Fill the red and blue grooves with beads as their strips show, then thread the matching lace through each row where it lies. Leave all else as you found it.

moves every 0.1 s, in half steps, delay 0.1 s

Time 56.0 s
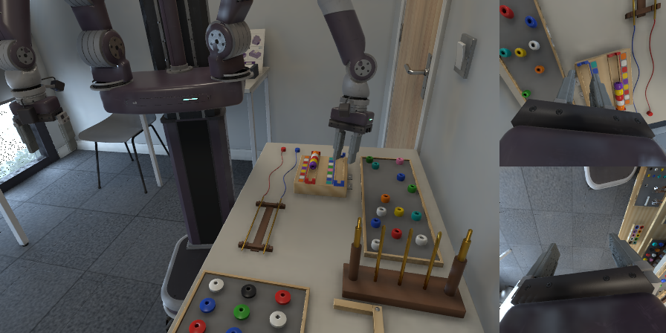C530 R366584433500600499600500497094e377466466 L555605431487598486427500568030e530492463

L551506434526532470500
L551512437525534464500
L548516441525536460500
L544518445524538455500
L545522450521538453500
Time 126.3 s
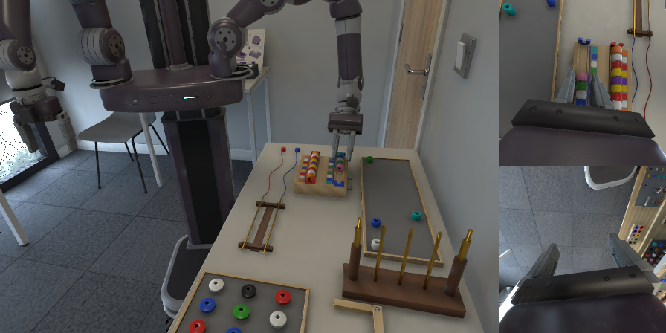C530 R366584433500600499600500497094e377466467 L557614450477579443407500538030e552503487

L516480516545546473500
L520484518544548469500
L520488518539546467500
L521490520535544465500
L521492520531542465500
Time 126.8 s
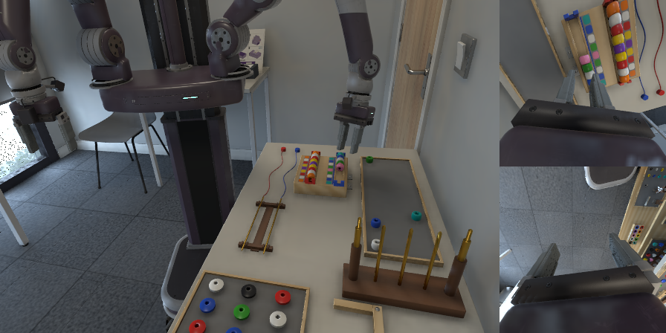C530 R366584433500600499600500497094e377466467 L562610455486598486431501573030e545491473

L521494520525536468500
L520496518519530473500
L520498518513526476500
L520500518511522479500
L522502517509518480500
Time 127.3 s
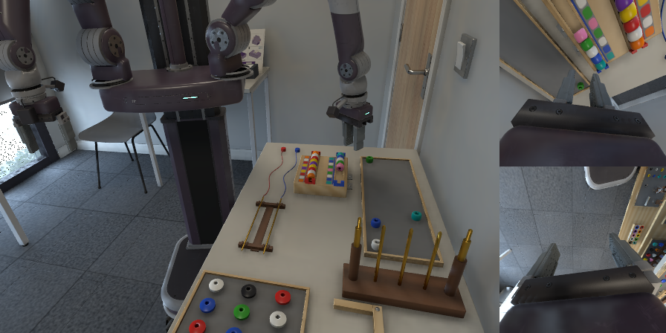C530 R366584433500600499600500497094e377466467 L568609459511599505456501590030e540487467

L520502518509516483500
L520502518505514485500
L521504520505514485500
L521506520505514485500
L520508518504514484500
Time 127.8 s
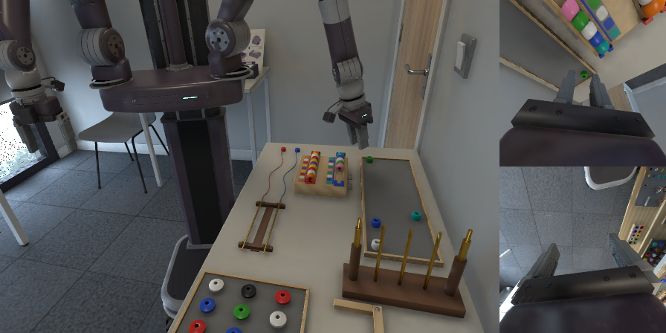C530 R366584433500600499600500497094e377466467 L574611464526596508469500595030e534491470

L521510520504516484500
L521512520505518481500
L519514516504520479500
Re500500500 L515512514504518479500e458542523
Re499500498 L509510511503516482500e465536519
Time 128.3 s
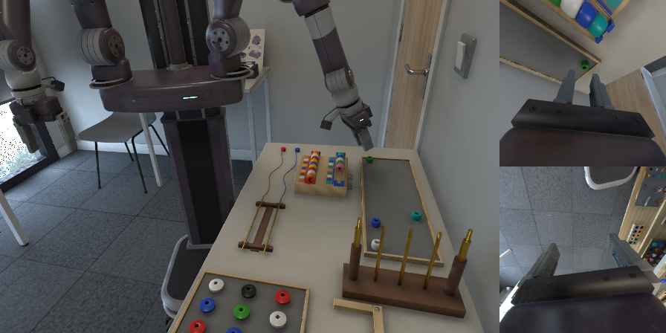C530 R366584433500600499600500497094e377466467 L580614469544590506485501599030e525501477

L507510508502512487500
L508510505500506493500
L505510504501504497500
L501506502
L500502500e506502499
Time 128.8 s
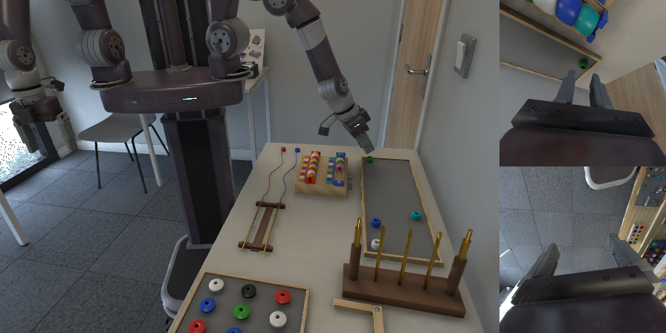C530 R366584433500600499600500497094e377466466 L582617470551586503493500600030e520508480

Le505500497
hold
hold
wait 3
L500500500
hold
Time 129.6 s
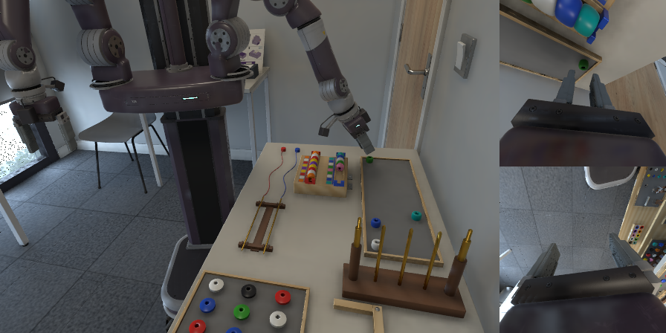C530 R366584433500600499600500497094e376466466 L583618470551586503493500600030e520508480

L500498500
hold
hold
L503514501e511510496
Re500502500 L505530501e517526494
L508534502e519530496
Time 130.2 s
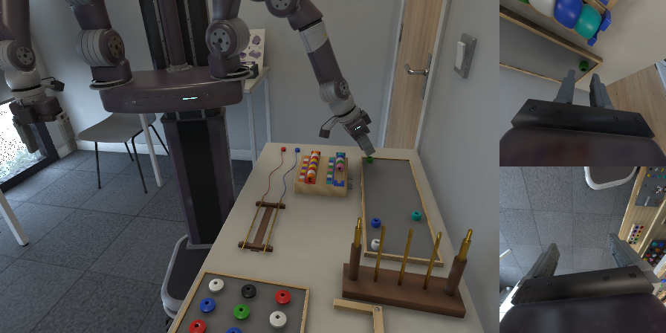C530 R365584433500600499600500497094e376466466 L583620470551586503493500600030e521509480

L508530502
L505522501e516518495
L503512501
L500506500
L500502500499500498488
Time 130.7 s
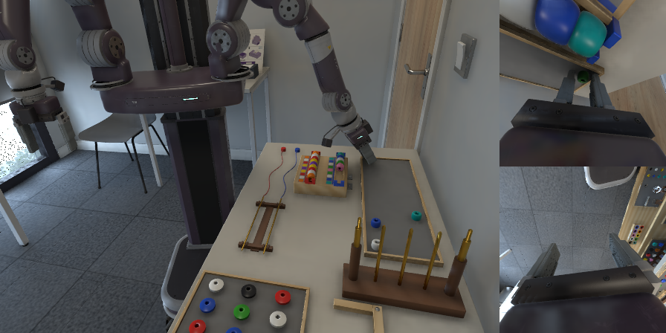C530 R366584433500600499600500497094e376466466 L585627470551586504493500600030e526515478

hold
hold
hold
L498496501
L497486499501498502500
L493476497500494504500
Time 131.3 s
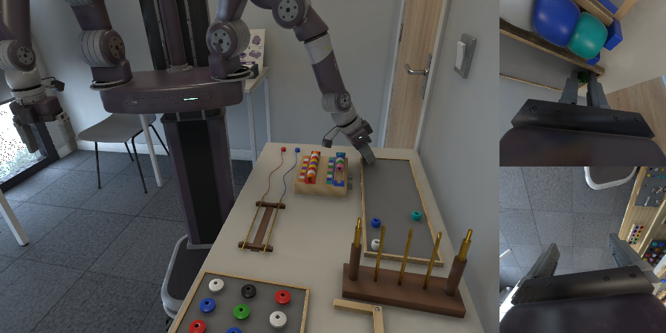C530 R366584433500600499600500497094e376466466 L585627470551586503492501600021e525516479

L492472495499490510500
L489472493498486515500
L485474490498482520500
L482474485498482520500
L477476481497482518500
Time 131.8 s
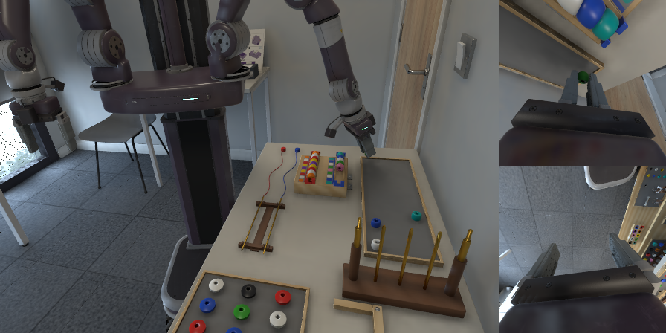C530 R366584433500600499600500497094e376466466 L582619468540592508480500598021e532505475

L474478480496484516500
L474480480495486515500
L474482480495486515500
L473484479495486515500
L473486479497486514500
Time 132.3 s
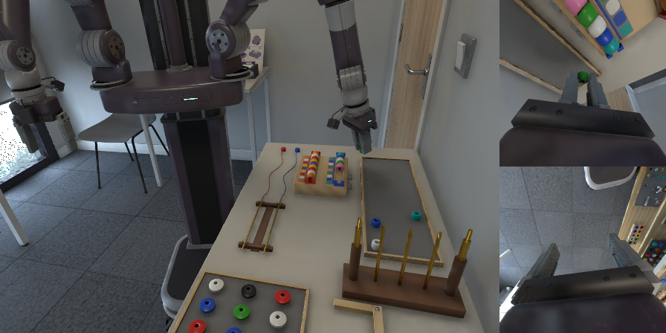C530 R366584433500600499600500497094e376466466 L576614462525597508466500594021e539494468

L473486479495484515500
L472488480493482516500
L472490480490480518500
L472490480487476522500
L473490479484472524500
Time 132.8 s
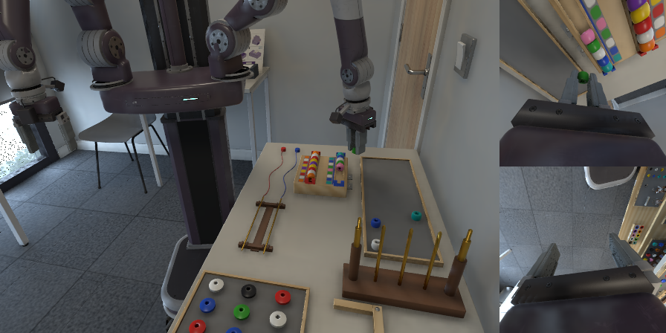C530 R366584433500600499600500497094e376466466 L569611456508600505451500587021e541489464

L472492477480468526500
L472494477475464529500
L474494476470460532500
L474494476466456532500
L474496476462454530500
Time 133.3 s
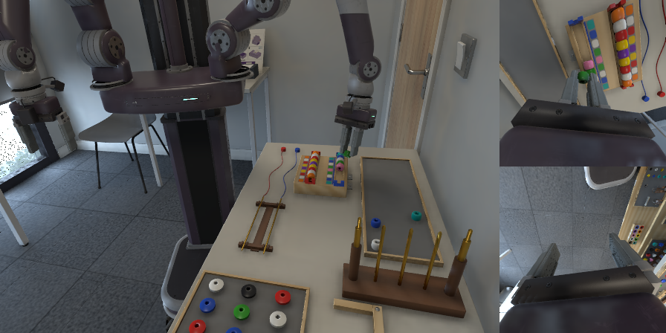C530 R366584433500600499600500497094e376466466 L561610450483597482426499567021e544490469

L475500478459452525500
L476502479458454523500
L482504485461460516500
L488506491468468512500
L492516495481480507500
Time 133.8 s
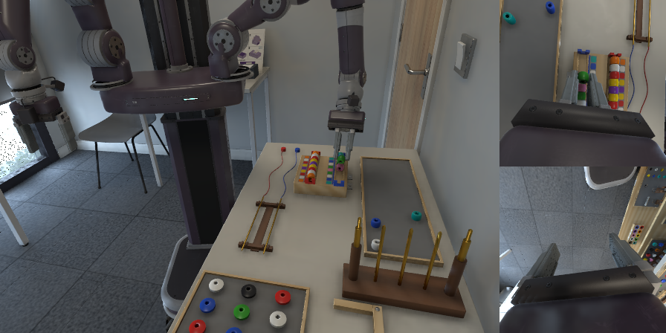C530 R366584433500600499600500497094e376466466 L555611444480580443406500533021e551497480

L495526499
L497528499497498499500
L498524501
L498516504
L499508503
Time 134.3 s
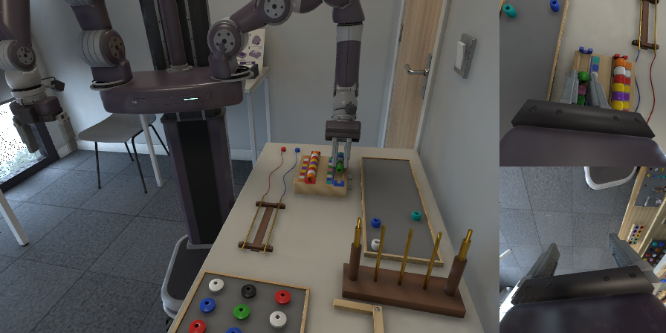C530 R366584433500600499600500497094e376466466 L554618444482575437404500527021e555506483

L499502505
L500500507
L500500507
L500500507
hold
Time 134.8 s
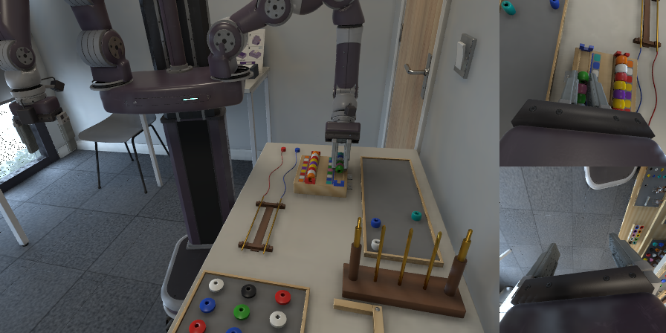C530 R366584433500600499600500497094e376466466 L555619445482575436404500527021e556507483

hold
hold
L498498501500500500500
hold
hold
hold
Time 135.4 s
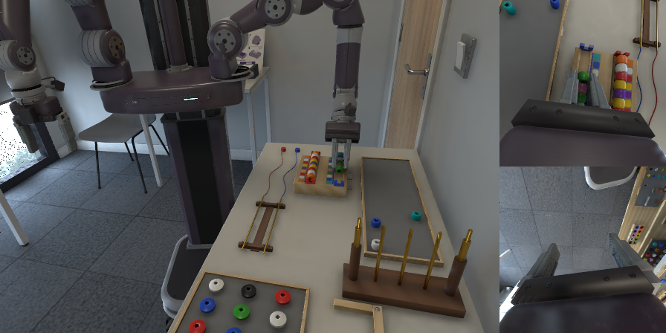C530 R366584433500600499600500497094e376466466 L555619445482575436404500527021e556507484

L498498501500500500509
hold
hold
hold
L500494500502500499500
L499484498504502500500
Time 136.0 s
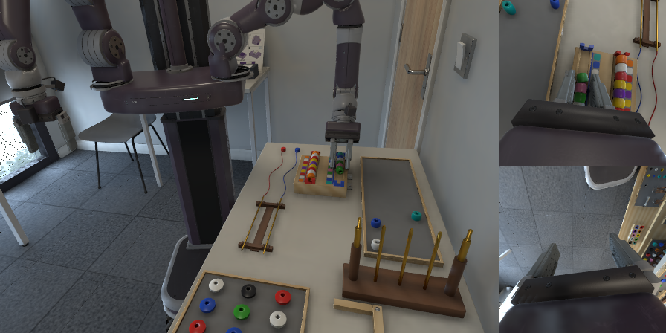C530 R366584433500600499600500497094e377466466 L555619445482575436404500527030e556507484

L499474491510510497500
L500468477519522493500
L500468461529534487500
L499472444536544483500
L502476429536548478500
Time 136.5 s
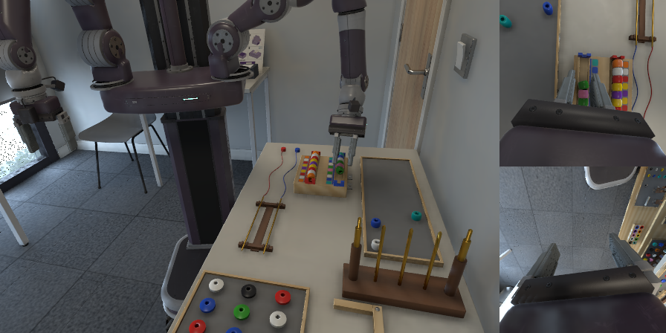C530 R366583433500600499600500497094e377466466 L555613440478584451409500542030e550498474

L504482421534548475500
L503488416532546472500
L503492412528546469500
L501496408526546466500
L501500408524548462500
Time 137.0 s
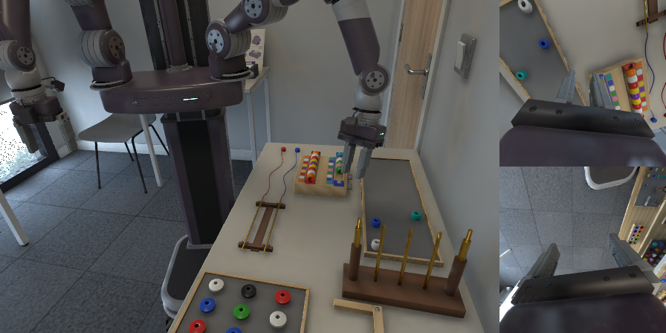C530 R366584433500600499600500497094e377466466 L556609418487598489436500577030e535494449

L501504413520550460500
L503506419516550457500
L503508424514550454500
L503512424509552453500
L501516427504548456500
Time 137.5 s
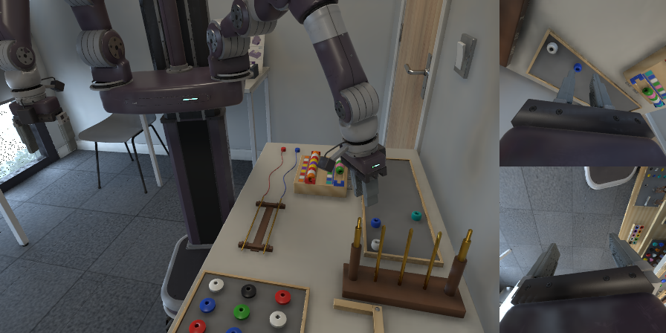C530 R366584433500600499600500497094e377466466 L557610393524597506478500597030e519503430

L501520436501540462500
L503522451498528473500
L505520474499516487500
L506514494
L504508502
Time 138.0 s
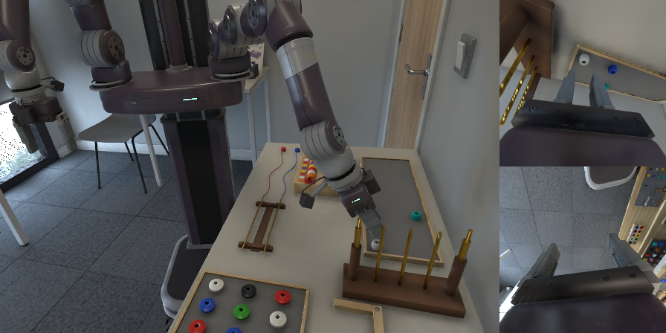C530 R365584433500600499600500497094e377466466 L557615377551586495510500600030e510513422

hold
L500500504
hold
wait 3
L500498504
hold
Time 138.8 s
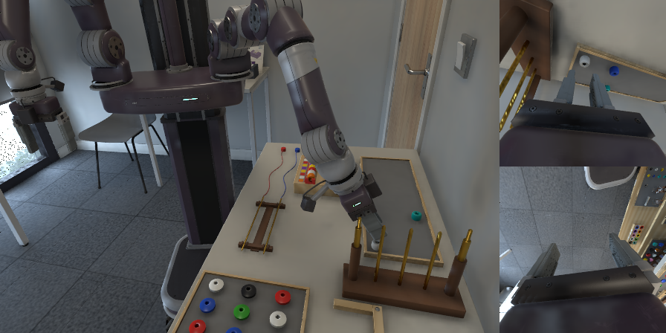C530 R366584433500600499600500497094e377466466 L558617377551586495510500600030e511515422

hold
hold
L504512502
L508528502
L510534501
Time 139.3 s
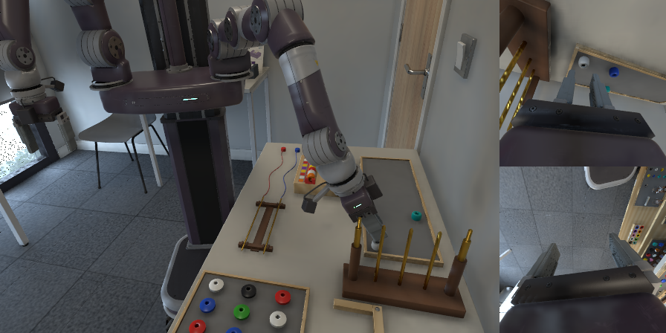C530 R365584433500600499600500497094e377466466 L558619377551586495510500600030e511516422

L510530501
L505520501
L503512501
hold
L501500502
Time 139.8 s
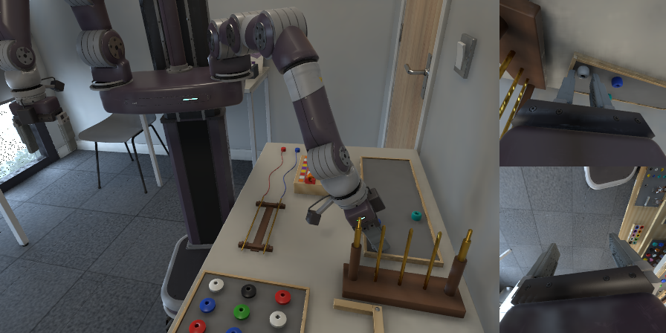C530 R366584433500600499600500497094e377466466 L560626377551586495510500600030e513523421

L501498502499500498488
hold
hold
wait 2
L503496505
L511496510
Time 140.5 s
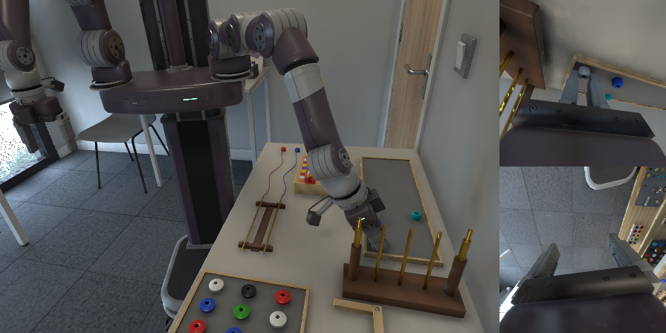C530 R366584433500600499600500497094e377466466 L561626377552586495510500600021e513523421

L515496514
L516498516
L511500510
L503500505500500500509
hold
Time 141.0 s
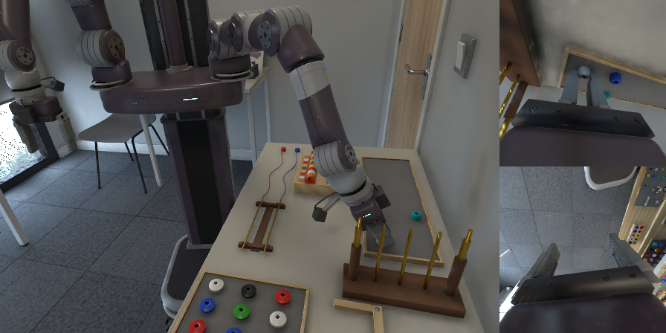C530 R366584433500600499600500497094e377466466 L564626379551586495510500600021e515523422

hold
hold
hold
L492502502
L486506504
L486504504
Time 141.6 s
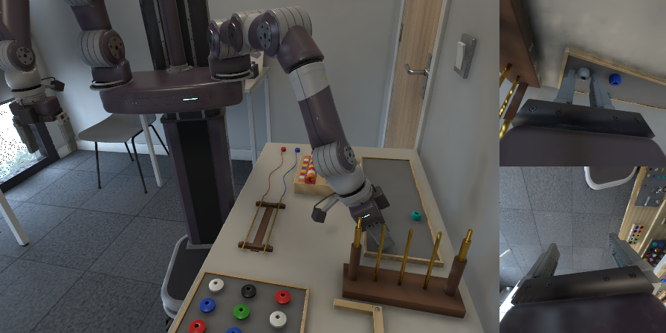C530 R366584433500600499600500497094e377466466 L563626380551586495510500600030e515523422

L492502502
L496500500
L497498502
hold
hold
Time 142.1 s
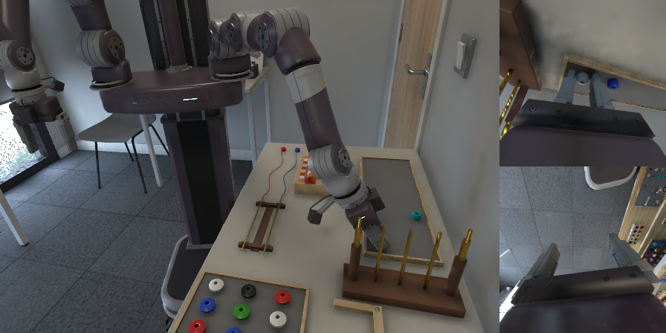C530 R366584433500600499600500497094e377466466 L562627380551586495510500600030e514523422

hold
hold
hold
L500498500
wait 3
L498496501500500500488
hold
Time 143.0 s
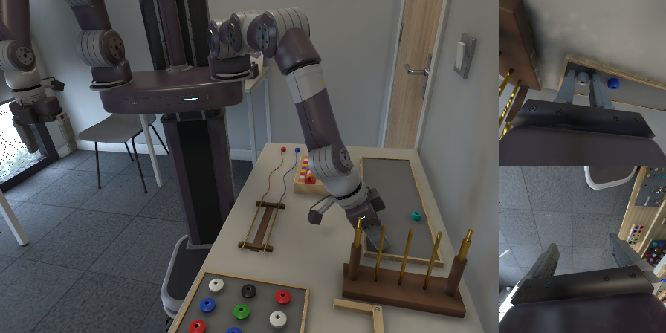C530 R366584433500600499600500497094e377466466 L562627380551586495510500600030e514523422

L499498503
hold
L499490505499498503500
L497476511500496504500
L497462523500488512500
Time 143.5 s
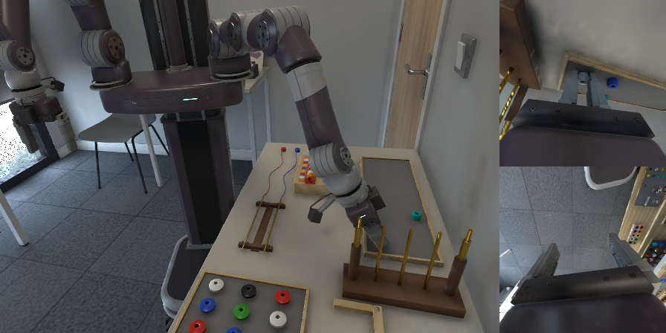C530 R366584433500600499600500497094e377466466 L562626380550586495509500600021e514523422

L495458538501474525500
L491460552500462535500
L489464563497456542500
L487468568493452546500
L487472571487450548500
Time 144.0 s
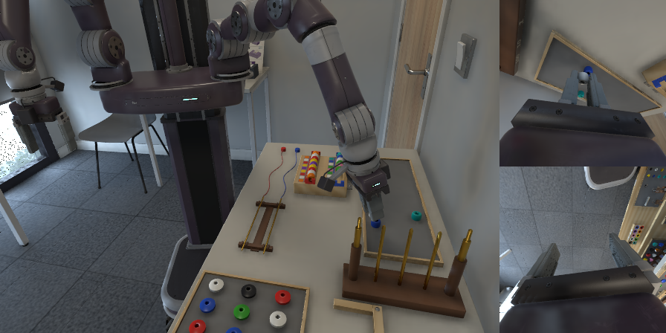C530 R366584433500600499600500497094e377466466 L560616392525597505479501598021e520510428

L486476574483450545500
L486478578480450545500
L487480583475450543500
L487484583473452540500
L487486583469452535500
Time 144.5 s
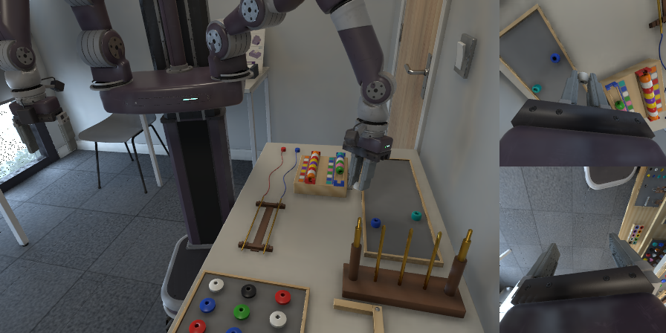C530 R366584433500600499600500497094e377466466 L557611413486598487438501578021e534498444

L486490581467454531500
L486494578466454529500
L487498568463452527500
L490502557461454521500
L494506548463458515500
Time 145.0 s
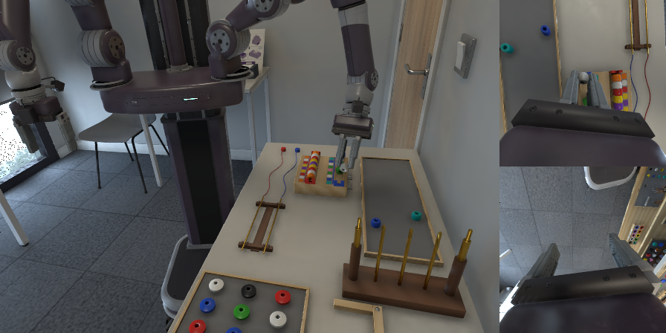C530 R366584433500600499600500497094e376466466 L554610433475582448410500544021e547496468

L496514535473470509500
L496526521
L496530509498498501500
Re501500502 L498528504e518526499
L498520501
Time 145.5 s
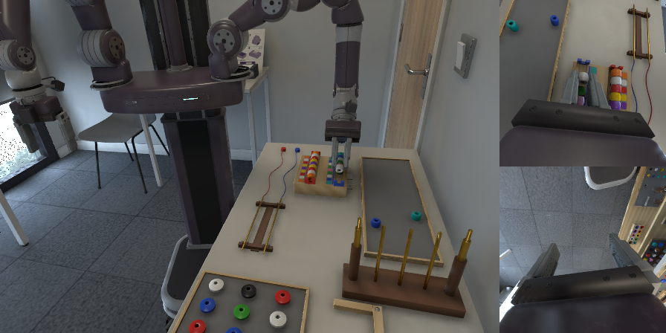C530 R366584433500600499600500497094e376466466 L553616439480571432404500527021e554506481

L499514503
L499506503
L499500505
L500498507
L500498507
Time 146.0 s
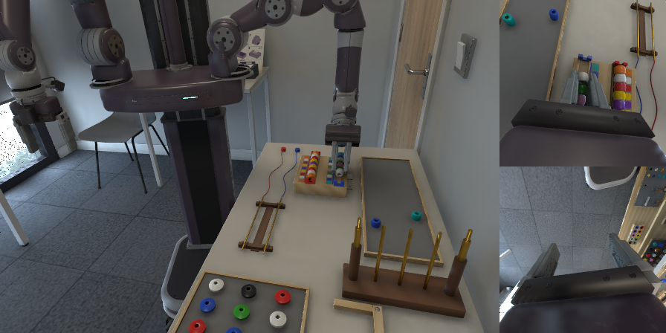C530 R366584433500600499600500497094e377466466 L553619440480571432404500528021e556509481

hold
hold
hold
L499498503
hold
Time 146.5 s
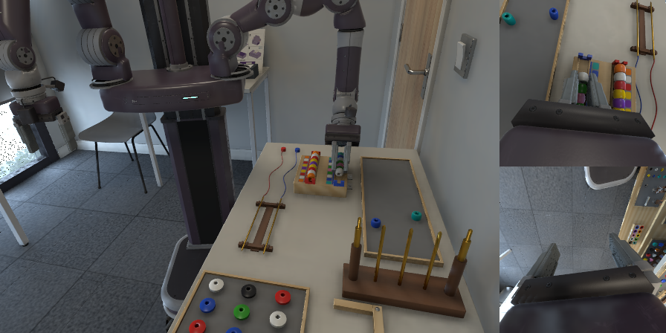C530 R366584433500600499600500497094e377466466 L554619440480571432404500528021e556509482

hold
L499498503500498500510
L499498503500498500509
hold
hold
L497492499502502499500
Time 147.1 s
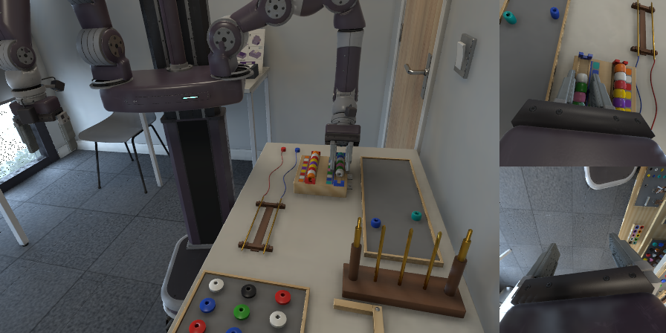C530 R366584433500600499600500497094e377466466 L554619441481571432404499527030e556509482

L498482497
L500474493507510496500
L499472487519524493500
L497474479528538488500
L500476472534546482500
